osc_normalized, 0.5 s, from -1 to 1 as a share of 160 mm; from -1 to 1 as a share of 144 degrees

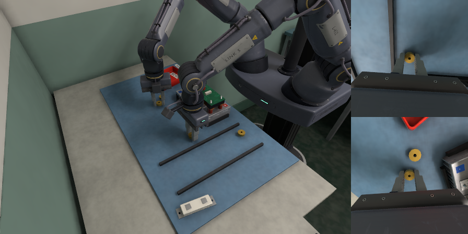R 549 -158 26, 0 0 -100, -92 40 0, 22. L 538 63 26, 0 0 -100, -2 -100 0, 22. Base. Camera 804 458 551, -34 -65 -68, -85 52 -6

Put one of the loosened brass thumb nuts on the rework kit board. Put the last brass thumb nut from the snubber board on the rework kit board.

[-0.002, 0.000, -0.020, 0.000, 0.001, -0.001, 0.33, 0.001, 0.003, -0.019, 0.000, 0.001, -0.001, 0.32, 0.000, 0.000, 0.000]
